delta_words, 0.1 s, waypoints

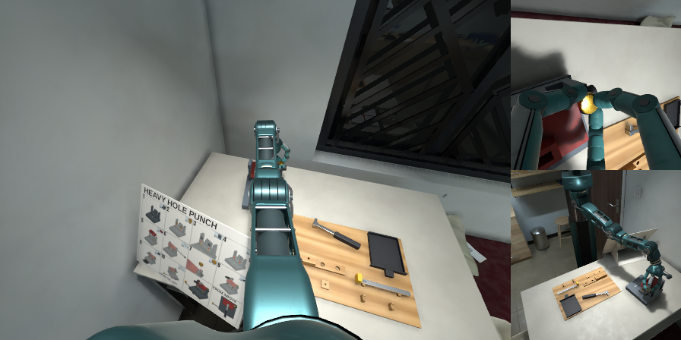R 116 587 630, 55 83 13, 59 -28 -76, 15, tips 0 -21 152, 5 3 147, -18 10 153. Base. Head 34 46. Camera 742, 0 71 70, 100 0 0

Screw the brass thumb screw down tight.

R right 1 up 1 away 1 ccw 9 open 5t500497500i503502501m497501500 B500500500 E498500
